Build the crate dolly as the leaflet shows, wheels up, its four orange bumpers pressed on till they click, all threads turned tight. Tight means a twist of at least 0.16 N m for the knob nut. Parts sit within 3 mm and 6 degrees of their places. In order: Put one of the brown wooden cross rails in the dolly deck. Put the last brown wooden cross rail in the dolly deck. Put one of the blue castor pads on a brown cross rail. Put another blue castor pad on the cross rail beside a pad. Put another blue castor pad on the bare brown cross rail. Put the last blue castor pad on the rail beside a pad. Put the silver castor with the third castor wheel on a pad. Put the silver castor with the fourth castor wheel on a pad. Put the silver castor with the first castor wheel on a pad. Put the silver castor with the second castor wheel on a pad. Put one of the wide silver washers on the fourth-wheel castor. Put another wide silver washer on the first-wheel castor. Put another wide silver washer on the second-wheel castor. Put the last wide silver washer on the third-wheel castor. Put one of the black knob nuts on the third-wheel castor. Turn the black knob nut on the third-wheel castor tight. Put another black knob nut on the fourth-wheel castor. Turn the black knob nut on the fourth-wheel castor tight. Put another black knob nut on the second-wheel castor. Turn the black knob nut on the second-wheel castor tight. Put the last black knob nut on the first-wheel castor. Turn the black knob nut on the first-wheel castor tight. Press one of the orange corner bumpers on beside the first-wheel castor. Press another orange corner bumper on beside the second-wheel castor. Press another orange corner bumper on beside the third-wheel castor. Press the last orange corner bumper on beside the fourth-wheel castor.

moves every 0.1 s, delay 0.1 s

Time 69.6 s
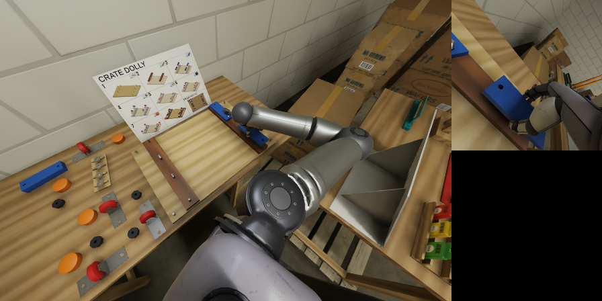C558 R530632357500600501577499564042t513510605i520565605m505565605r491536547e577582305 E446557

R499505500
R499505500
R499505500
R499505500
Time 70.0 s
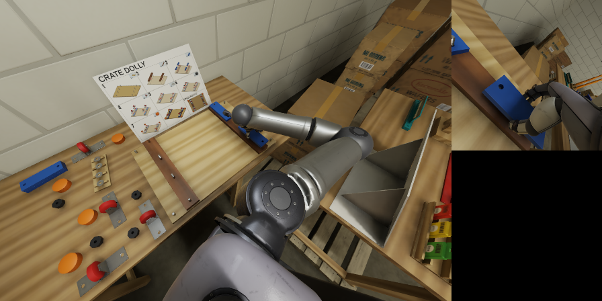C558 R530634357500600501577499564042t513510605i520565605m505565605r491536547e577582305 E446557

R499505500
R499506500
R499506500
R499506500
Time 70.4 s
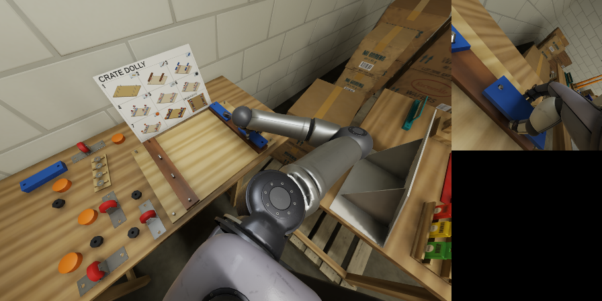C557 R530636357500600501577499563042t513510605i520565605m505565605r491536547e577582306 E446557

R499506500
R499506500t503525495i498487497
R499506500
R499506500
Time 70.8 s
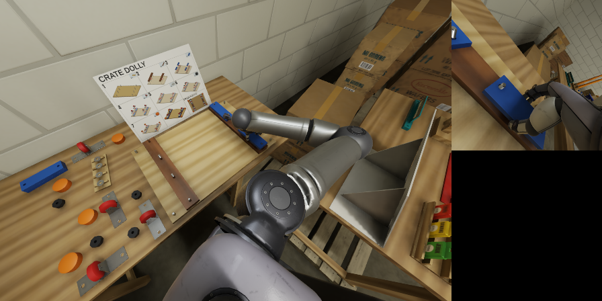C558 R530638357500600501577499564042t513510605i520565605m505565605r491536547e577581306 E446557

R499505500
R499504500
hold
hold
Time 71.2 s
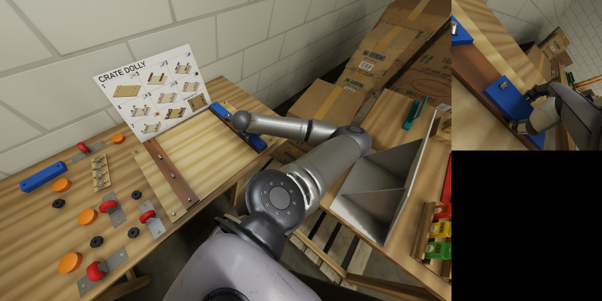C557 R530640357500600501577499564042t513510605i519564605m505565605r491536547e577581306 E446557

Rt502519497i499491498m500492498
Rt501506500i500497500m500497500
Rt500499500i500501500m500501500
Rt500498500i500502500m500502500
Rt500497500i500503500m500504500
Rt500497500i500504500m500505500
Rt500491499i500510500m500510500r500499504
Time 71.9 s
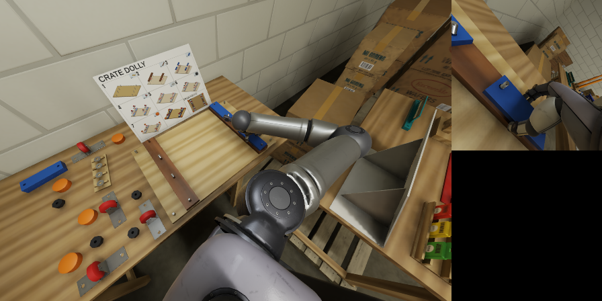C558 R530640357500600501577499564048t512507605i519567605m505567605r491536547e576581306 E446557

Ri500509500m500509500r500498505
Rt500496500r500498506
Ri501503500r500499505
Rt500502500
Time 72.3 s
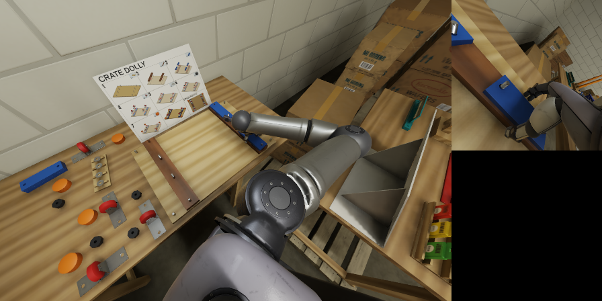C558 R530640357500600501577499564065t512499604i519576605m505577605r491535552e576581306 E446557

Rt500502500
R499498499
hold
R499497500
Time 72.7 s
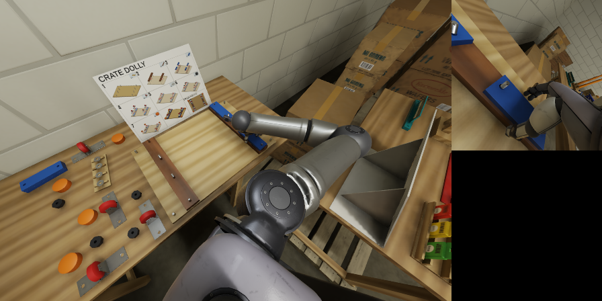C558 R530640357500600501577499564064t512501604i520577605m505577605r491534555e576581306 E446557

R499495500499500500500r500499501
R499490500
R494479499499499500500
R488469497500497500500
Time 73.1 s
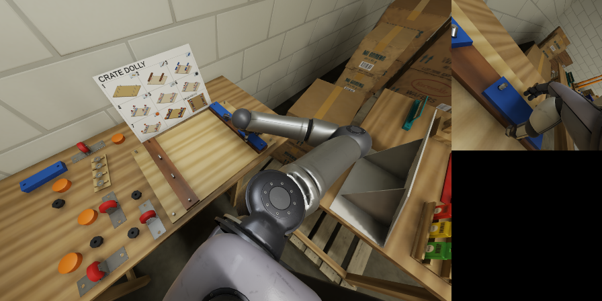C558 R529638357500600500577500564064t512501604i520577605m505577605r491534556e577581306 E446557

R475467495500494500500
R463472493500490500500
R449483491500486500500
R438492489500483500500
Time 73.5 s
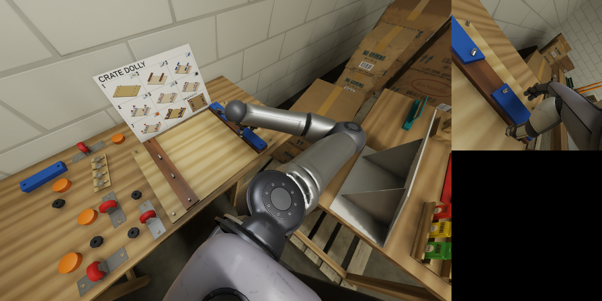C558 R521627356500600500572500570064t512501604i520577605m505577605r491533556e574581309 E446557

R430497487500482500500
R427499486500481500500
R426499486500480500500
R426499486500480500500
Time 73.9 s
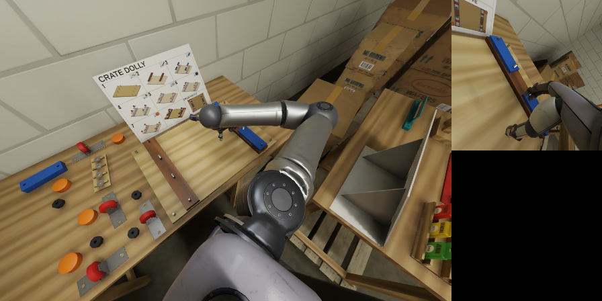C558 R497626351501600500555500584064t512501604i520577605m505577605r491533556e561577323 E446557

R426499486500480501500
R426499485500480501500
R427500485499480501500
R427500485500480500500
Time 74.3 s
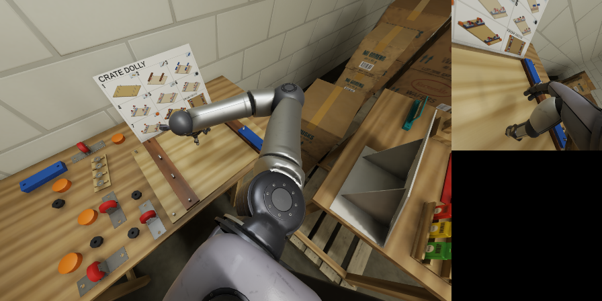C558 R472626347500600500533500594064t512501604i520577605m505577605r491533556e540571334 E446557

R426499485500480500500e437491507
R426499485500480501500e438495502
R426499485500480501500e442497498
R427499486500480501500e444498494
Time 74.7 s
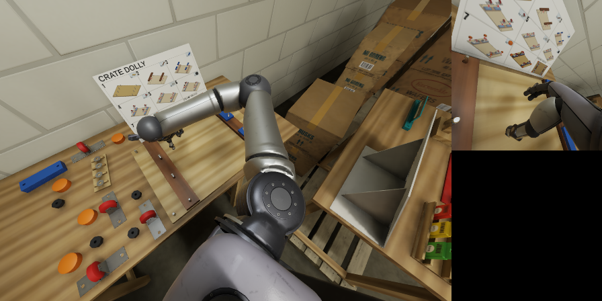C558 R446626342501600500510500600064t512501604i520577605m505577605r491533556e518568337 E446557

R427499486500480501500
R427499486500480501500
R427499486500480501500
R427499486500480501500
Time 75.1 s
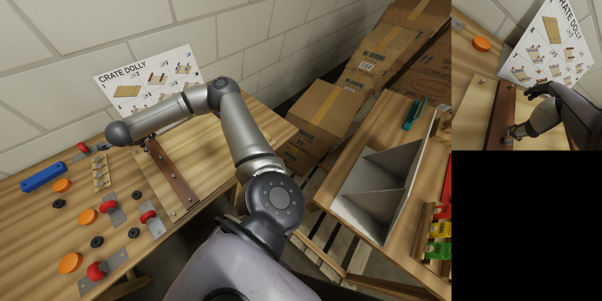C558 R421627337501600499486501599064t512501604i520577605m505577605r491533556e498567334 E446557

R428501486500481501500e449507475
R431504486500481501500e453512473
R439511488501483501500
R449517490501486501500
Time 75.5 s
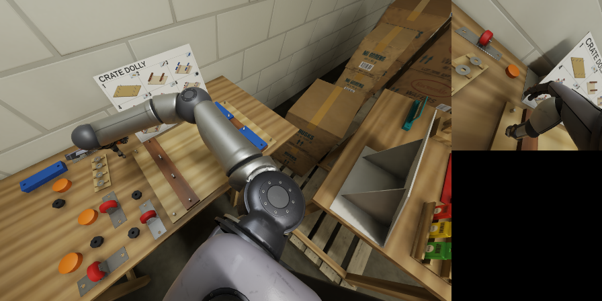C558 R396627332501600499464501593064t512501604i520577605m505577605r491533556e480569326 E446557

R464518494501490501500
R477514496500494501500
R489508499500497501500
R496503499
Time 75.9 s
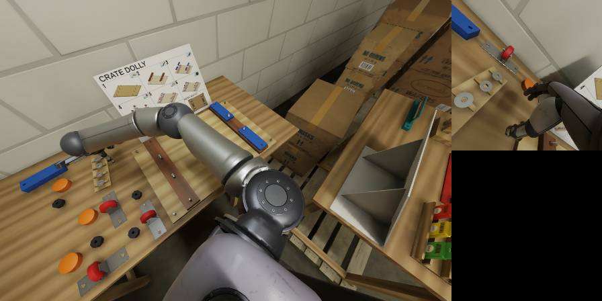C558 R384633330501600499453501588064t512501604i520577605m505577605r491533556e470573317 E446557

hold
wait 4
R502498499
hold
hold
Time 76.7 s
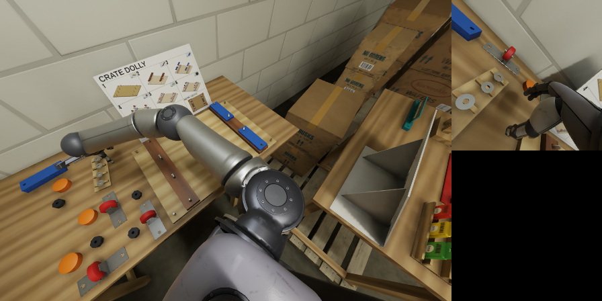C558 R383634330500600499453501588064t512501604i520577605m505577605r491533556e469574317 E446557

hold
hold
B503500503
B514501510
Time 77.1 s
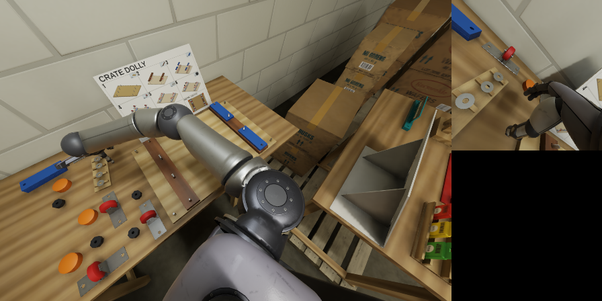C558 R383634330500600499453501588064t512501604i520577605m505577605r491533556e469574317 E446557

B528502521
B542504532
B553506540
B560507544
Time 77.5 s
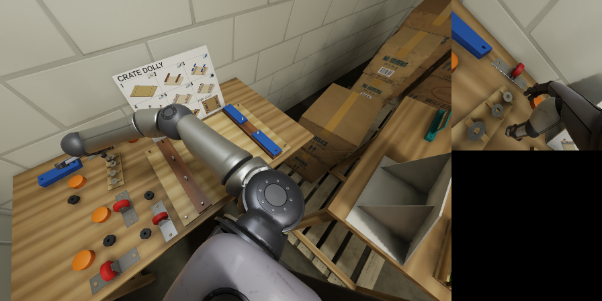C557 R383633330500600499453500588064t512501604i520577605m505577605r491533556e472574316 E446557

B561507546
B559506545
B553505541
B543504534
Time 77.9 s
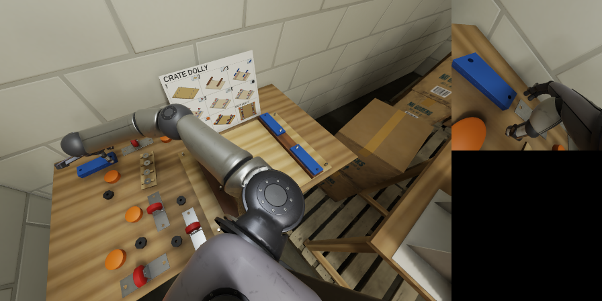C558 R383634330500600499453501588064t512501604i520577605m505577605r491533556e473574315 E446557

B531503524
B516502513
hold
hold
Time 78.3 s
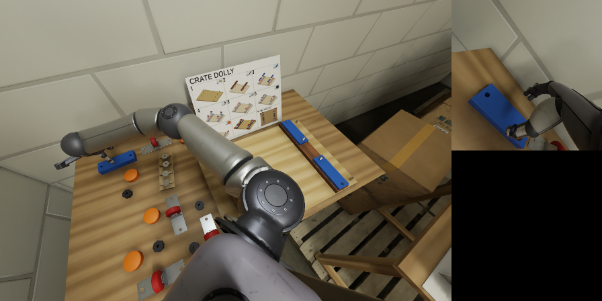C558 R384634329500600499453501588064t512501604i520577605m505577605r491533556e471574316 E446557

hold
hold
hold
hold
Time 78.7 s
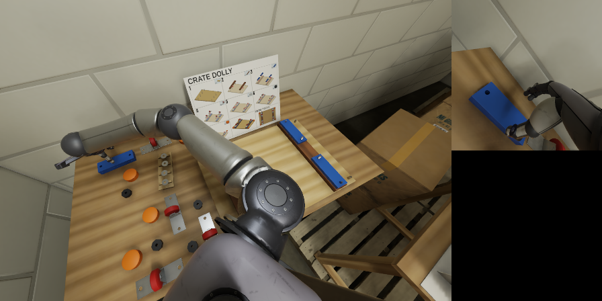C558 R383634330500600499453501588064t512501604i520577605m505577605r491533556e469574317 E446557

hold
hold
R500499498
R498500496501499500500
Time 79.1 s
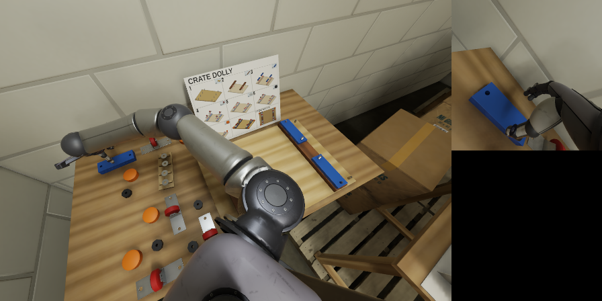C558 R383634330500600499453501588064t512501604i520577605m505577605r491533556e469574317 E446557

R498504494
R498508494
R499510495500499500500
R499510498
